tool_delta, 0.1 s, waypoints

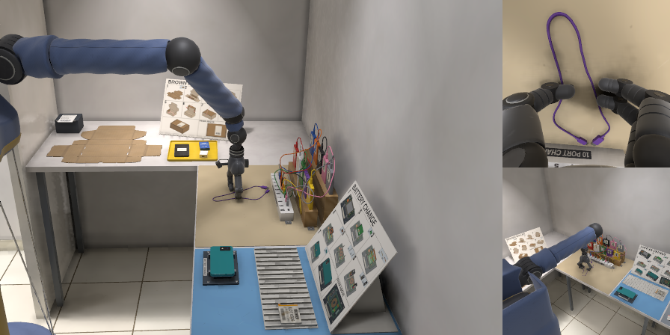R -37 1009 1944, 0 100 2, -19 -2 98, 35, tips 0 -29 158, 15 28 160, -15 29 160. Base. Camera 1012, 1 42 91, 100 -3 0

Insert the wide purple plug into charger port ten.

R508496502500501499502t500498502i500499500m500501500 B500500500
